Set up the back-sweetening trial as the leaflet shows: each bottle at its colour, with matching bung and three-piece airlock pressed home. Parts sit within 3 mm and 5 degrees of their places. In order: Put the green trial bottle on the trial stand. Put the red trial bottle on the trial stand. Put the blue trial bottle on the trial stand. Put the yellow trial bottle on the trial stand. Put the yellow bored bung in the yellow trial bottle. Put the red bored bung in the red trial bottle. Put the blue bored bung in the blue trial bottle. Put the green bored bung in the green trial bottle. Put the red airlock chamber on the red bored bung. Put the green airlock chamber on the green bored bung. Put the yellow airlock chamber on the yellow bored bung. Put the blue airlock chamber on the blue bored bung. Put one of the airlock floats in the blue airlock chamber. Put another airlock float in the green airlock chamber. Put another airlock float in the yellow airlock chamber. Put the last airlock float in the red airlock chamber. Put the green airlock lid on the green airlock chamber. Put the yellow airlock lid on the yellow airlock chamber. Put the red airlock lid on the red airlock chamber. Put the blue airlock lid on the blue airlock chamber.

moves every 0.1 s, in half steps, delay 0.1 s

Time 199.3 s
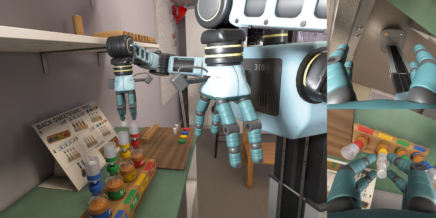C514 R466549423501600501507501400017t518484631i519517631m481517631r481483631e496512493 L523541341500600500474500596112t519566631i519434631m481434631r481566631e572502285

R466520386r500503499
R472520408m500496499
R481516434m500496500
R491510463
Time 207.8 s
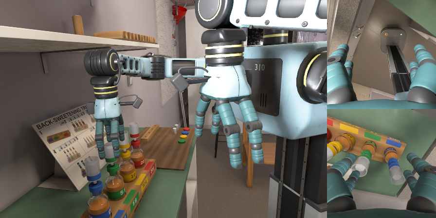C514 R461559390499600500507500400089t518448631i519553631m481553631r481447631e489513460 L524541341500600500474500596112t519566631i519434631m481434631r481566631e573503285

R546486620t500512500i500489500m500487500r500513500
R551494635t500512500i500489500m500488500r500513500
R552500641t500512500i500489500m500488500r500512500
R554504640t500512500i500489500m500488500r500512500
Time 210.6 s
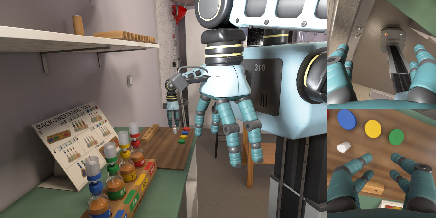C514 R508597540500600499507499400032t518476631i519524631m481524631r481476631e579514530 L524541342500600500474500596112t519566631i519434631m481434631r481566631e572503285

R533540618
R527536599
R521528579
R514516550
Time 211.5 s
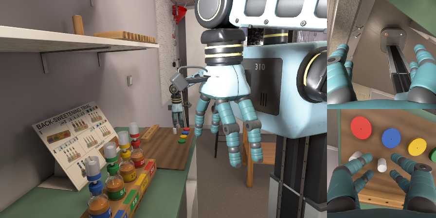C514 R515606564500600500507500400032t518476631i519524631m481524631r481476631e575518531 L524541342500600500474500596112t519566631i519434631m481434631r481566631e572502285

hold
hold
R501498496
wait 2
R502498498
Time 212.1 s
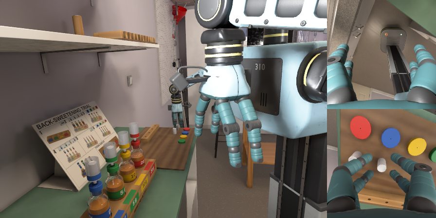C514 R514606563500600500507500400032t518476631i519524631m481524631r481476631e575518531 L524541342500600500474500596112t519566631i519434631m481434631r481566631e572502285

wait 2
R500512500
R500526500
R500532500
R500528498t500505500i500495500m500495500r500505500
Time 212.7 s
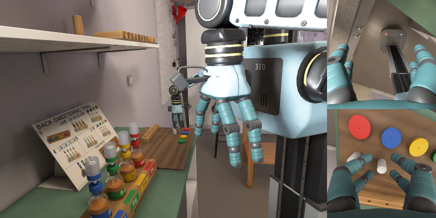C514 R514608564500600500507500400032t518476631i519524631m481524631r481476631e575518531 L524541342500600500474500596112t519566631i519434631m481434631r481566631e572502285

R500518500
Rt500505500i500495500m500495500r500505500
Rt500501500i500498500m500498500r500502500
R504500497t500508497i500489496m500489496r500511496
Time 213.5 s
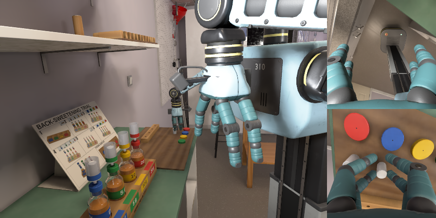C514 R514612564500600500507500400010t518487630i519512629m481517630r481484631e573520531 L524541342500600500474500596112t519566631i519434631m481434631r481566631e572502285

Ri500507503
Ri500510504
Rm500499500
R502492500
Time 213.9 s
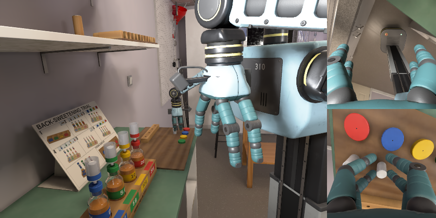C514 R514612564500600500507500400015t518484631i519515631m481518632r481482632e573520531 L524541342500600500474500596112t519566631i519434631m481434631r481566631e572502285

R502482500
R497466486r500501499
R488454461m500498499r500502499
R481444434e523482493
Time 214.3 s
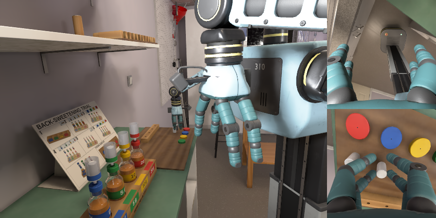C514 R514609563500600500507500400017t518483631i519516631m481518632r481482632e574519531 L523541342500600500474500596112t519566631i519434631m481434631r481566631e572502285

R472438410500500498500e517482495
R467434394e515484495
R463434385e506482497
R461434381m500498500r500502499e502490500
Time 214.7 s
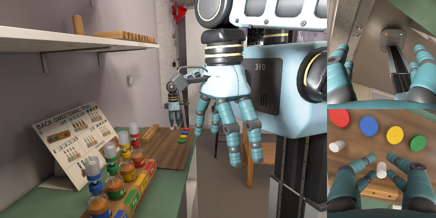C514 R509599549500600500507500400017t518483631i519516631m481517631r481482631e577516530 L524541342500600500474500596112t519566631i519434631m481434631r481566631e572502285

R460436379
R460436377
R460438377m500497499
R462438377
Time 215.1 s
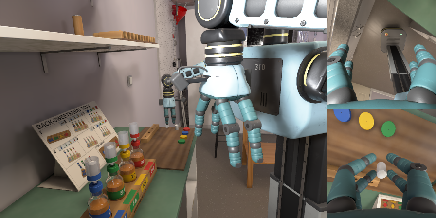C514 R502588529500600501507501400017t518483631i519516631m481518632r481483631e577514530 L524541342500600500474500596112t519566631i519434631m481434631r481566631e572502286

R462438377e451510511
R462438377r500503500
R460436377
R460436377
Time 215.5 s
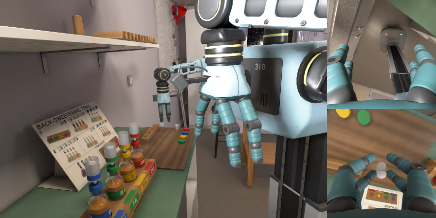C514 R495578509500600501507501400017t518483631i519516631m481517631r481482631e569514532 L524541342500600500474500596112t519566631i519434631m481434631r481566631e572502285

R460436377r500503499
R460436377
R460436377m500497499
R460438377r500503499
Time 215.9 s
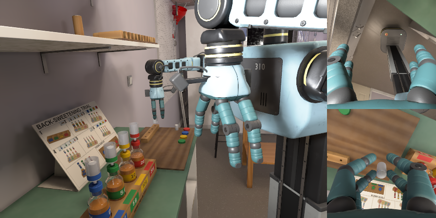C514 R488568490500600501507501400017t518483631i519516631m481517631r481483631e554516533 L523541342500600500474500596112t519566631i519434631m481434631r481566631e572502285

R462440377
R462442375
R462444375
R459448373
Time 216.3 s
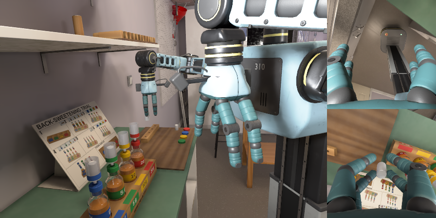C514 R481558470501600501507501400017t518483631i519516631m481517631r481483631e533517528 L523541342500600500474500596112t519566631i519434631m481434631r481566631e572502285

R459452373e380490417
R459460371r500504499e388486407
R457470370e399482401
R459486373e410486395
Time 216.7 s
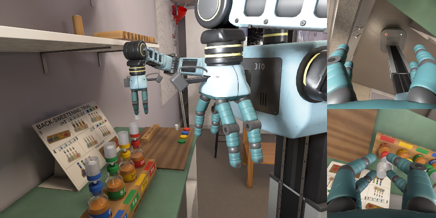C514 R474551449501600500507500400017t518483631i519516631m481517631r481483631e512516516 L523541342500600500474500596112t519566631i519434631m481434631r481566631e572502285

R461500381e426496400
R466512399r500504498e445498415
R472516418e460500430
R481514443e474500450
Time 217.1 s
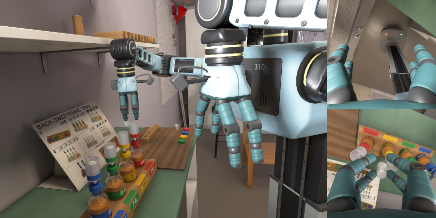C514 R467551430501600501507500400017t518483631i519516631m481517631r481483631e499514499 L523541341500600500474500596112t519566631i519434631m481434631r481566631e572502285

R490508469m500496499r500503499e486502472
R496504489e493504487
hold
hold
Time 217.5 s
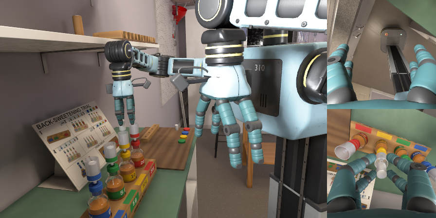C514 R465552424501600500507500400017t518483631i519516631m481517631r481483631e495514493 L524541341500600500474500596112t519566631i519434631m481434631r481566631e572503285

hold
hold
R502502502496500501500
R502506502494500499500
R503516504
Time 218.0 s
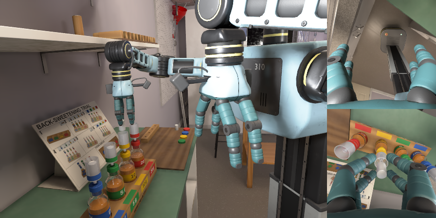C514 R465552424500600499507499400017t518483631i519516631m481517631r481483631e495515493 L524541341500600500474500596112t519566631i519434631m481434631r481566631e573502285

R503524504r500503500
R502530502
R502532502
R502528500m500496498
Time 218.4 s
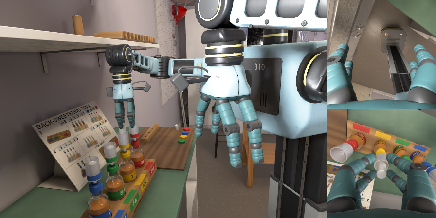C514 R465556425501600497507497400017t518483631i519516631m481517631r481483631e496516494 L524541342500600500474500596112t519566631i519434631m481434631r481566631e573502285

R502522500
Rr500504499
Rm500496499
hold
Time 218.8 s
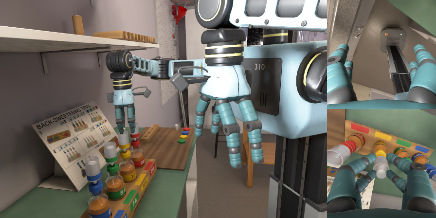C514 R465560425501600497507497400017t518483631i519516631m481517630r481483632e496518495 L524541341500600500474500596112t519566631i519434631m481434631r481566631e573502285

hold
Rr500504498
hold
R503500504
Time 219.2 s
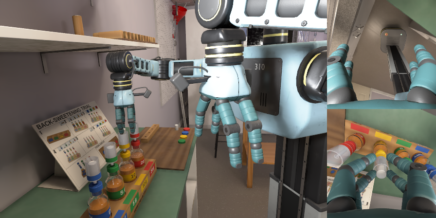C514 R465560425501600497507497400017t518483631i519516631m481517631r481483631e496518495 L524541341500600500474500596112t519566631i519434631m481434631r481566631e573502285

Rr500505499
hold
Rm500496500
hold
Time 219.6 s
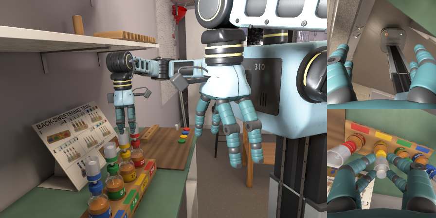C514 R465560425501600497507497400017t518483631i519516631m481517631r481483631e496518495 L524541341500600500474500596112t519566631i519434631m481434631r481566631e573502285

R502498502
Rm500496499r500504498
hold
Rm500496498
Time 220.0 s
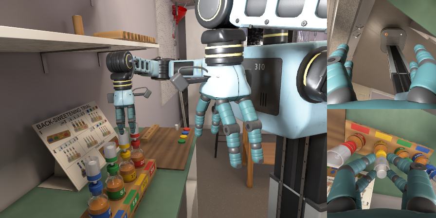C514 R465560425501600497507497400017t518483631i519516631m481517632r481483631e496518495 L524541341500600500474500596112t519566631i519434631m481434631r481566631e573502285

R504498501
R506500501t500494500i500506500m500501498r500498499
Rt500484500i500517500m500514499r500485500
Rt500485500m500517499r500483500
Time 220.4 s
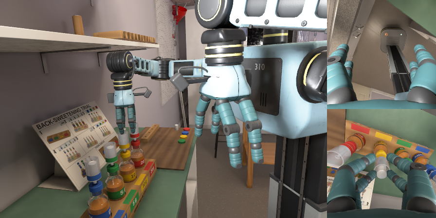C514 R465560425501600497507497400019t518482631i519517631m481517631r481483631e496518495 L524541341500600500474500596112t519566631i519434631m481434631r481566631e573502285

Rm500514500
Rm500507500r500493500
Rm500502501
R502498500r500500501
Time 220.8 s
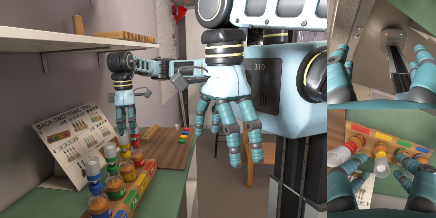C514 R465560425501600497507497400049t518467631i519533631m481533631r481467631e496518495 L524541341500600500474500596112t519566631i519434631m481434631r481566631e573502285

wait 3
R502496502t500494500i500506500m500506500r500494500
R502492500t500482500i500517500m500517500r500482500
R503492493t500481500i500519500m500519500r500481500
R505494485
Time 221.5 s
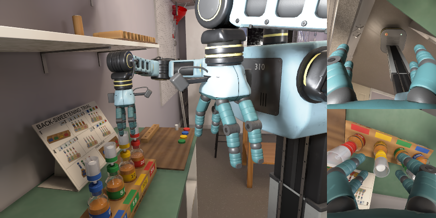C514 R465560425501600497507497400063t518460632i519539632m481539632r481461632e496518495 L524541341500600500474500596112t519566631i519434631m481434631r481566631e573502285

R506496477502498500500r500493499
R505498473
R505498473502496502500
R505498473
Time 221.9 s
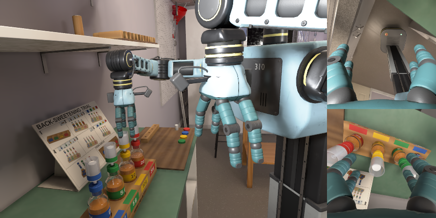C514 R466559422501600498507498400089t518447631i519553631m481552632r481448631e495517492 L524541342500600500474500596112t519566631i519434631m481434631r481566631e573502285

R505498475
R507498472500498502500
R505500473
R505500473502496502500
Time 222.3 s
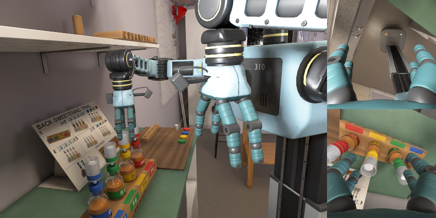C514 R466559417500600499509499400090t518447631i519553631m481553631r481447631e493517488 L524541341500600500474500596112t519566631i519434631m481434631r481566631e573502285

R505500473
R505500475
R505510483
R505522493
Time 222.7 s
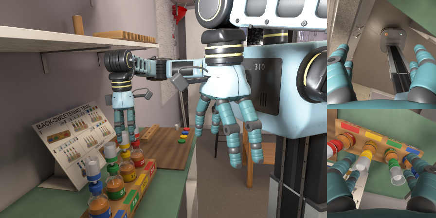C514 R467559412500600500510500401090t518447631i519553631m481553631r481447631e492517484 L524541341500600500474500596112t519566631i519434631m481434631r481566631e573502285

R504526501
R503522504
hold
hold
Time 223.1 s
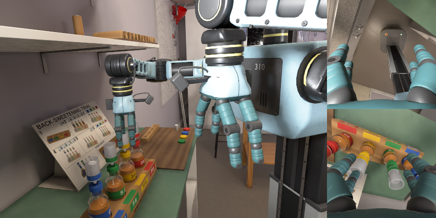C514 R467563411500600500511500401090t518447631i519553631m481553631r481447631e492518483 L524541341500600500474500596112t519566631i519434631m481434631r481566631e573502285

R502502500
hold
R500502500
R500500500
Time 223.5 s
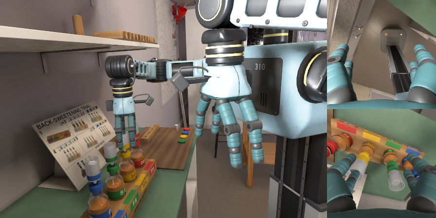C514 R467563411500600500511500401090t518447631i519553631m481553631r481446631e492519483 L524541341500600500474500596112t519566631i519434631m481434631r481566631e573502285

R500500500
Rr500502501
R500496500
R502492502
